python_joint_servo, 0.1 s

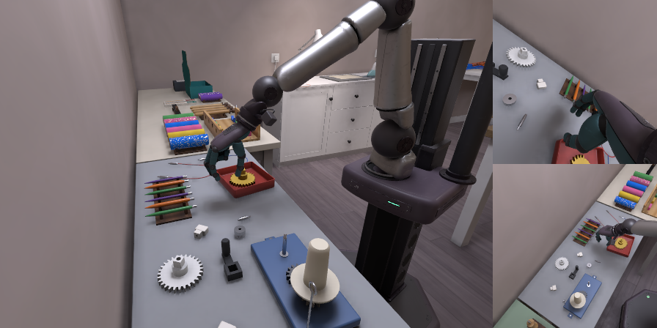R joints 26 14 0 107 5 21 -7, 517 -197 94, 0 0 -100, 92 -38 0, 40, tips 15 19 125, 23 75 125, 7 74 125, -10 41 66, -21 39 59. Torso joints 531. Camera 858 360 435, -53 -73 -43, -81 59 -1
arm.servo_j([0.456, 0.251, 0.007, 1.874, 0.089, 0.373, -0.129])
arm.gripper.move(0.040)
arm.move_thumb(0.015, 0.019, 0.125)
arm.move_index(0.023, 0.075, 0.125)
arm.move_middle(0.007, 0.074, 0.125)
arm.move_ring(-0.010, 0.041, 0.066)
arm.move_little(-0.021, 0.039, 0.059)
torso.move(0.531)

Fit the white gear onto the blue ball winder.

arm.servo_j([0.350, 0.335, 0.025, 1.749, -0.016, 0.410, 0.013])
arm.gripper.move(0.041)
arm.move_index(0.023, 0.075, 0.126)
